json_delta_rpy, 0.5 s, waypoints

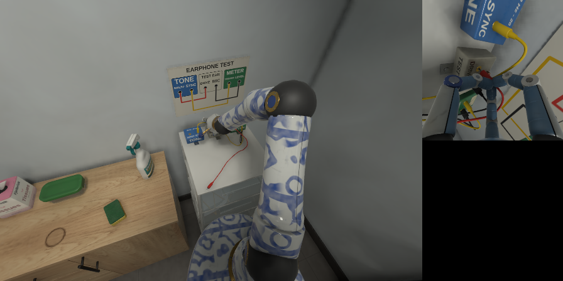R 683 29 78, 76 5 -64, 64 1 77, 1, tips 0 -8 129, 9 3 132, -9 3 133. Base. Head -9 48. Camera 18 139 694, 66 -10 -74, -16 -99 0

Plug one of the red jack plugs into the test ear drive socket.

{"arm": {"position": {"x": -2.4, "y": 0.2, "z": -15.2}, "rotation": {"roll": 0.0, "pitch": 0.1, "yaw": -0.5}, "grip": 0.00, "thumb": {"thumb_x": 0.0, "thumb_y": 5.5, "thumb_z": -2.5}, "index": {"index_x": -16.1, "index_y": -7.5, "index_z": -11.8}, "middle": {"middle_x": 16.0, "middle_y": -6.8, "middle_z": -11.9}}, "base": {"forward": -0.1, "left": -0.1, "turn_left": 0.0}, "head": {"pan": -0.2, "tilt": 0.0}}
